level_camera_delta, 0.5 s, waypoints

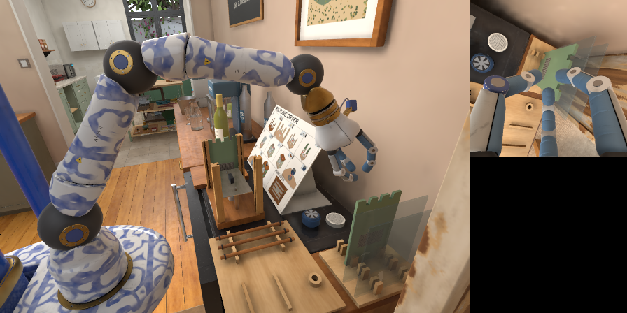R 258 282 477, 53 85 -1, 17 -12 -98, 21, tips 0 -18 146, 16 9 146, -16 9 147. Base. Camera 539, -3 44 90, 100 6 0

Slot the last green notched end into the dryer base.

R535508458496499500499t500500500i499500500m500500500 B500500500
